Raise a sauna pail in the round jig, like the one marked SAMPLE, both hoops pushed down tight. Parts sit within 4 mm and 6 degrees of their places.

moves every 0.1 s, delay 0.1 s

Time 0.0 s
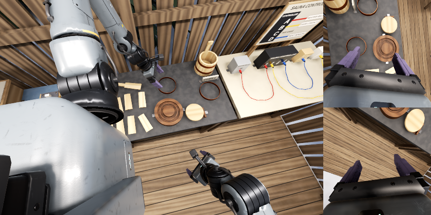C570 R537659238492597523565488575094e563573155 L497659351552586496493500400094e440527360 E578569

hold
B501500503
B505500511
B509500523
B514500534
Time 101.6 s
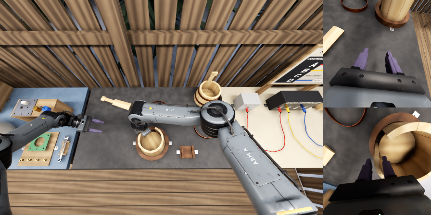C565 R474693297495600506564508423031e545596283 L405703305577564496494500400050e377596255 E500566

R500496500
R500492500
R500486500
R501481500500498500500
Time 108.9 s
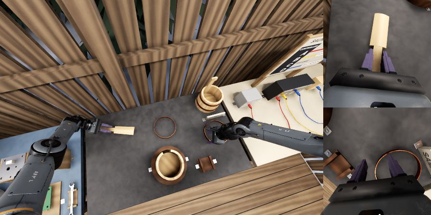C566 R578711289479598504518500598059e628585253 L411721305576564495494500400025e399618256 E500566

L500490500
L499482501499500500500
L502476500498499501500
L510473499496495503500
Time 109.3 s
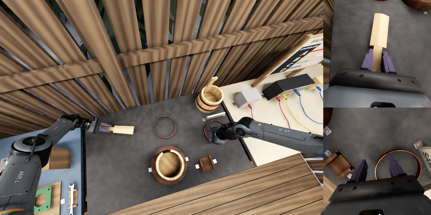C566 R578711289479598504518500598059e628585253 L411716305576565495494499400025e391611257 E500566

L518472496492491506500e466456495
L530474494488487509500
L539477492485483511500
L542479490483482513500
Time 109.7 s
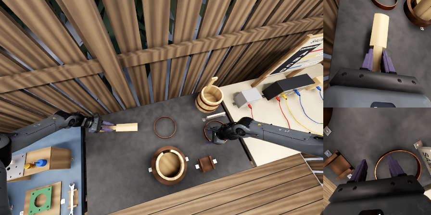C566 R578711289479598504518500598059e628585253 L421704304568573498512486402025e377592255 E500566

L543478490482481514500
L543478491482480514500
L543479490482480514500
L543479489482481514500
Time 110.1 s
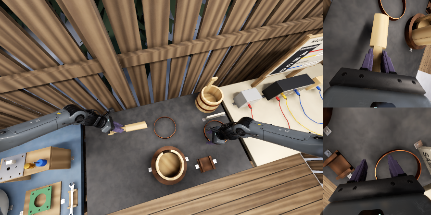C566 R578711289479598504518500598059e628585253 L440695299552585494546467417025e374585254 E500566

L543478489482480514500e522494527
L543478489482480514500e529493532
L543478489482480514500e535495533
L544478489482480514500e540494533
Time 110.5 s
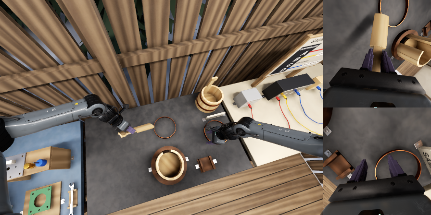C566 R578710289479598503518500598059e628585253 L459685294535592483575462446025e383581265 E500566

L544478488482480514500
L543477488481480515500
L544476488481480515500
L545477488482480514500e551495521
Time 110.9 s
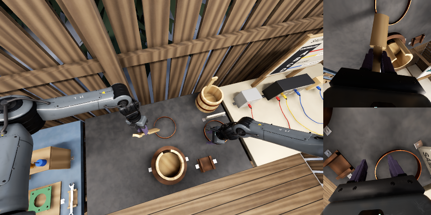C566 R578710289479598503518500598059e628585253 L478674289522591466594471483025e402580279 E500566

L544477487483480514500e552486519
L541480487484482513500e548486514
L536485486486484511500e540492509
L527493483490488508500e527497505
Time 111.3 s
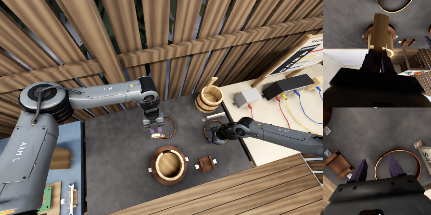C566 R578711289479598504518500598059e628586253 L497666283515584448598492516025e424576287 E500566

L519501482494493505500e515503501
L512510480497497502500
L508514479499499500500
L505514480
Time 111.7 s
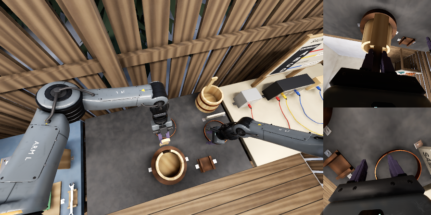C566 R578710289479598504518500598059e628585253 L505667275515581443597500526025e433577288 E500566

L504513483
L503509488
L502505493
L501502497
